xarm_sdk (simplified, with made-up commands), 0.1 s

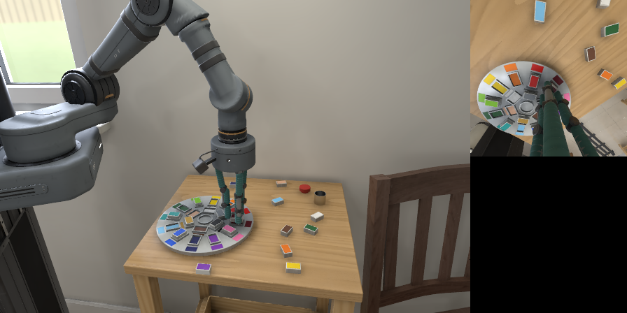R 466 -88 41, -1 0 -100, 90 -45 -1, 23. Base. Camera 307 -753 500, 22 89 -41, 97 -26 -4
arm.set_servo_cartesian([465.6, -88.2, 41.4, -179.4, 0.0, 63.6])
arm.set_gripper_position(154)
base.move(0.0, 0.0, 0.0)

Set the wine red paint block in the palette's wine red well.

arm.set_servo_cartesian([465.6, -88.2, 37.4, -179.4, 0.0, 63.1])
arm.set_gripper_position(130)
